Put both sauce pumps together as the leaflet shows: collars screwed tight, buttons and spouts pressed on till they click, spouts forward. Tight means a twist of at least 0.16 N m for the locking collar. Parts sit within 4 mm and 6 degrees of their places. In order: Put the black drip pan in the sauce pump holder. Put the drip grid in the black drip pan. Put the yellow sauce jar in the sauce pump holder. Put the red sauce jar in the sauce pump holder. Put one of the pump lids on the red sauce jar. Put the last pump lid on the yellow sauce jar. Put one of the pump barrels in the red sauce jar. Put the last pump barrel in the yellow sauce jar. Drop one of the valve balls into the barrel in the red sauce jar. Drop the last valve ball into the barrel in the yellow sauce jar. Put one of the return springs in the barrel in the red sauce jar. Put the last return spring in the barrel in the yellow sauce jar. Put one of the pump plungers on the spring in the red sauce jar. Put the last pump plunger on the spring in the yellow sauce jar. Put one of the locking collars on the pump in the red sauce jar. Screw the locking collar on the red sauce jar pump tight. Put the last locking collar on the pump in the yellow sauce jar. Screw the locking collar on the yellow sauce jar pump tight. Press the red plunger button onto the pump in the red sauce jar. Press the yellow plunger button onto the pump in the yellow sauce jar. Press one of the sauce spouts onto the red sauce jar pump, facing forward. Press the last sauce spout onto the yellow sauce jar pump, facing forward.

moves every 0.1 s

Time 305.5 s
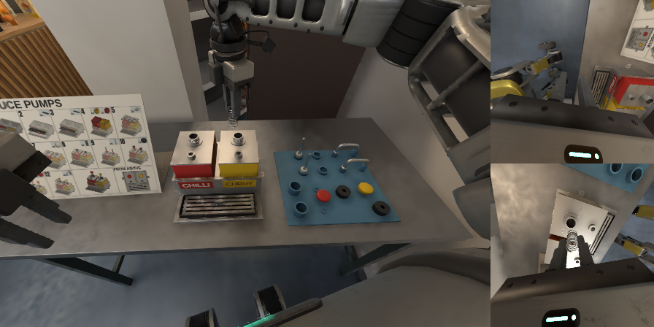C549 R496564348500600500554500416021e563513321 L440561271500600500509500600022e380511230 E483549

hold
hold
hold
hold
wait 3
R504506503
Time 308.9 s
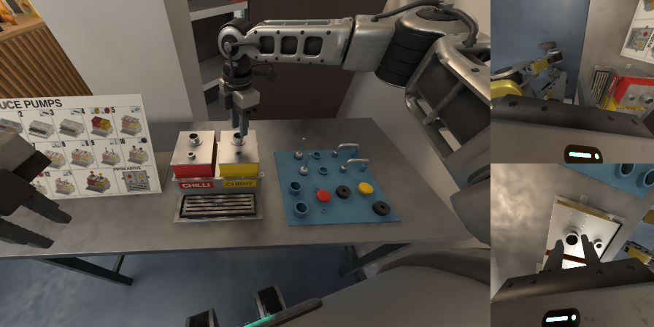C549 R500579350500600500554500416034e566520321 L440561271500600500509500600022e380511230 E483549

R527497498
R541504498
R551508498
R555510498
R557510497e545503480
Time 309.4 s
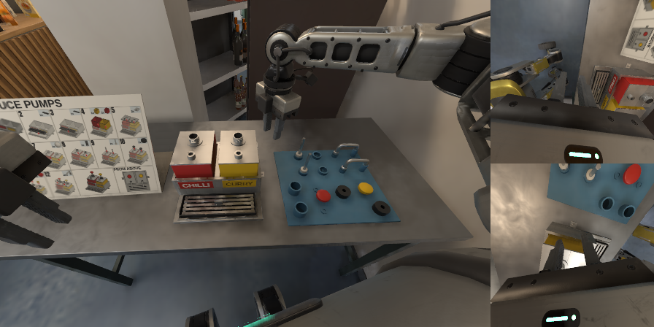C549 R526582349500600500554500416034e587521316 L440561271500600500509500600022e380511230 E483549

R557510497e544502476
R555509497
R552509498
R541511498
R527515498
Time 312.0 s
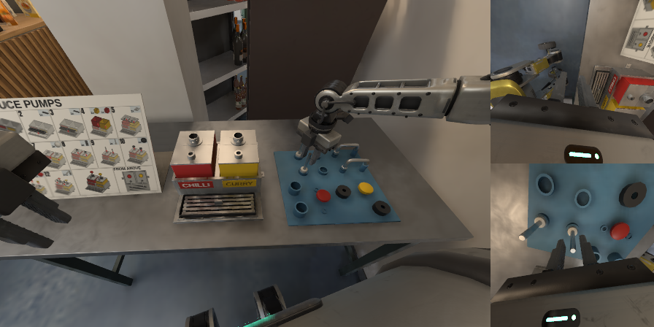C549 R555607348500600500554500416028e607531303 L440560271500600500509500600022e380511230 E483549

hold
hold
hold
R500498500
R500490500
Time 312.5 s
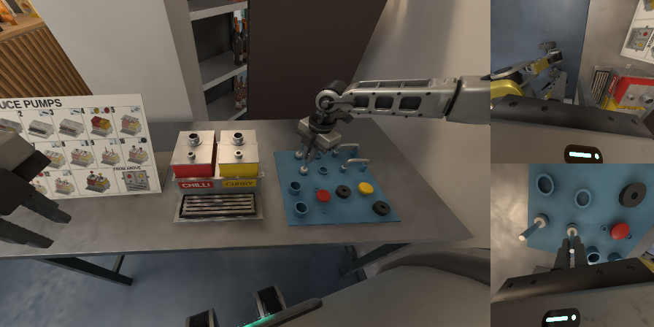C549 R555607348500600500554500416009e607531303 L440560271500600500509500600022e380511230 E483549

R499478500e503489499
R496462500
R492448500
R484443500
R474445500
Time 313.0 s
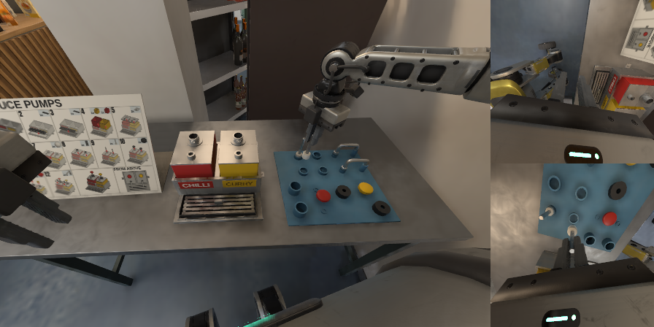C549 R551585348500600500554500416009e607524303 L440561271500600500509500600022e380511230 E483549

R462452500
R452461500
R445471499e460481523
R441479499
R439484500
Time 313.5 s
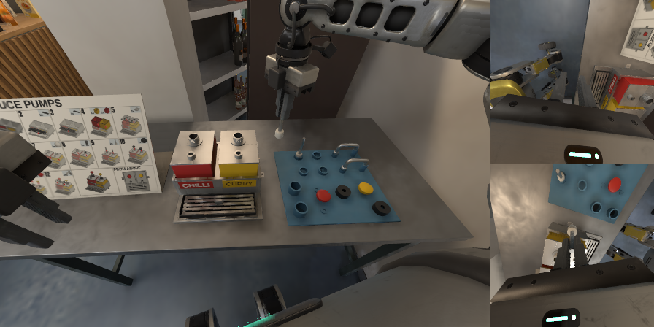C549 R525565348501600500554500416009e588514314 L440561271500600500509500600022e380511230 E483549

R438487500
R438488499
R438487499
R438487500
R439488500
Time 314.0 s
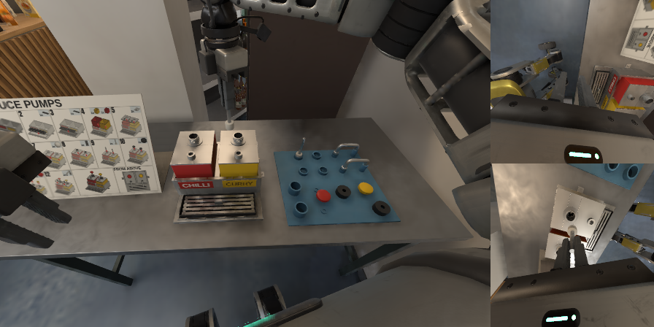C549 R494558347501600499554499416009e556510320 L440561271500600500509500600022e380511230 E483549

R441488500
R446490500
R460497500
R476505500
R489512502
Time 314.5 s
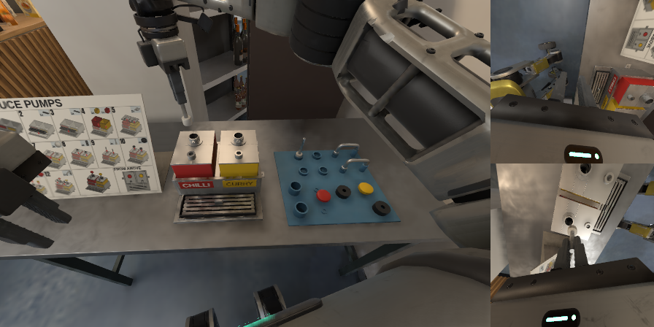C549 R466554346501600499554499416009e529510314 L440561271500600500509500600022e380511230 E483549

R497515502
R500511501
hold
hold
hold
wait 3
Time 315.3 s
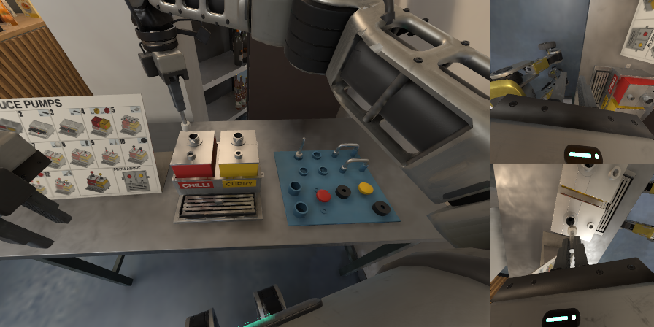C549 R464559347500600500554500416009e528512314 L440561271500600500509500600022e380511230 E483549

R504505503
R507512506
R506516506
R503515504
R501510501
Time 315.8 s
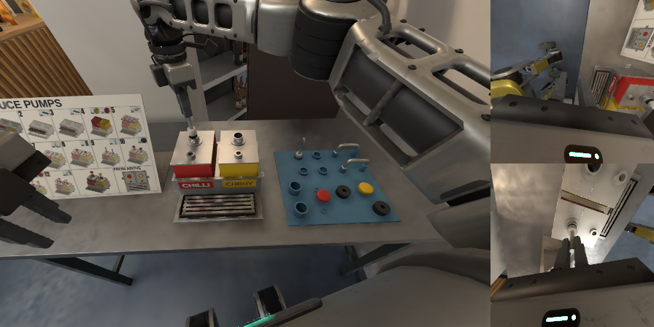C549 R467566349500600500554500416009e531515316 L440561271500600500509500600022e380511230 E483549

R501506500
R500505500
R500505500
R500503500
hold
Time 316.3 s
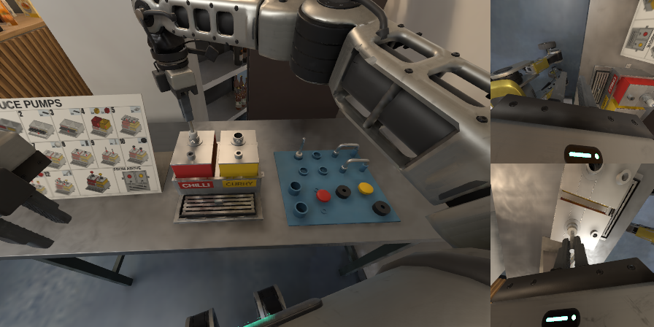C549 R467568349500600500554500416009e531516316 L440561271500600500509500600022e380511230 E483549

R500500500
hold
R500501500
R500505500
R500511500
R500516500
R500519500
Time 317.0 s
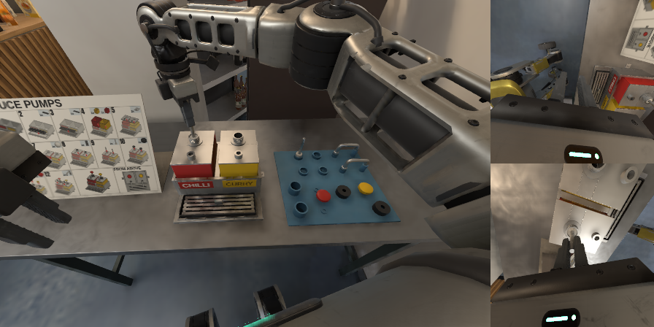C549 R467573349500600500554500416009e531518317 L440561271500600500509500600022e380511230 E483549

R500516500
R500510500
R500504500
hold
hold
R500500500500500500519
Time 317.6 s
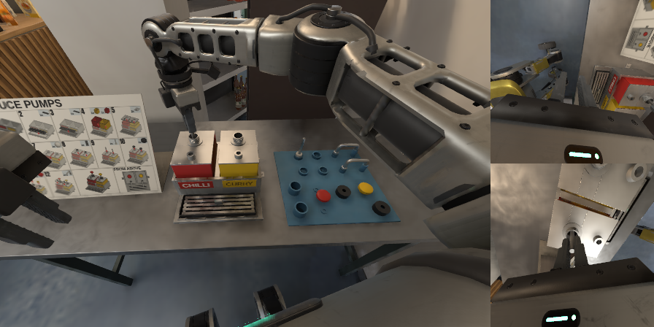C549 R467578349500600500554500416009e531521317 L440561271500600500509500600022e380511230 E483549

hold
hold
hold
R500495500
R500486500
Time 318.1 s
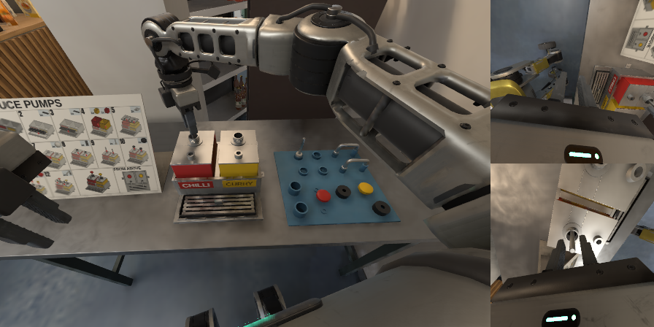C549 R467577349500600500554500416028e531520317 L440561271500600500509500600022e380511230 E483549

R501477501
R502470501
R509475501
R519489503
R533503507
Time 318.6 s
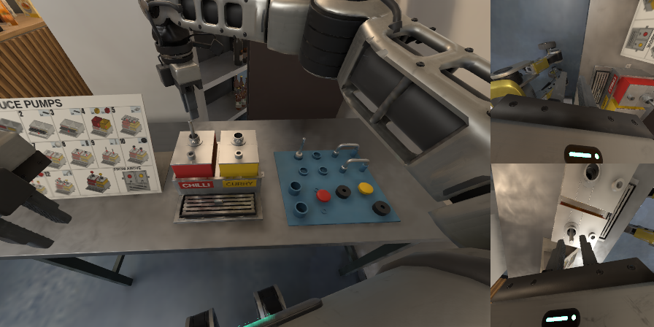C549 R471565350500600500554500416028e536514318 L440561271500600500509500600022e380511230 E483549

R546511510
R555514511
R558515510
R558515511e552503499
R559516511
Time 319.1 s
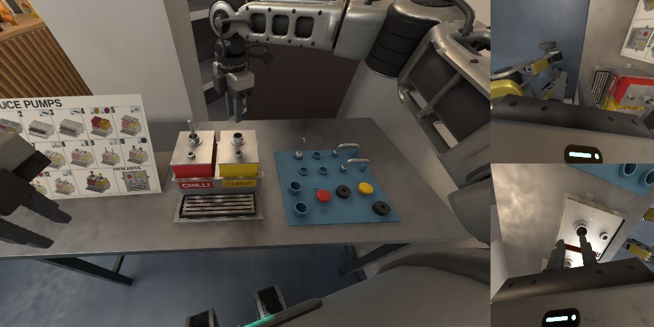C549 R500573356500600500554500416028e564517321 L440561271500600500509500600022e380511230 E483549

R558515511
R559515511
R558515512
R558516512
R557516511
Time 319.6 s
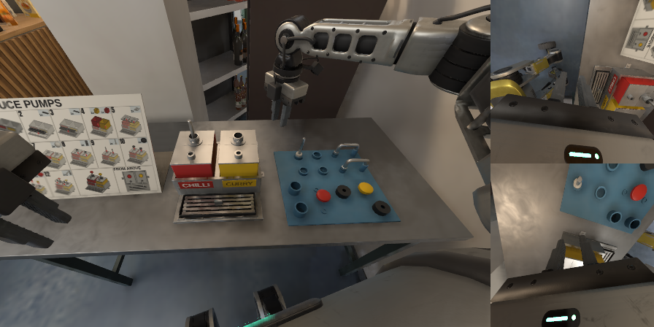C549 R533581362500600500554500416028e588521315 L440560271500600500509500600022e380511230 E483549

R555514510
R546515508
R532517506
R518518504
R507517502
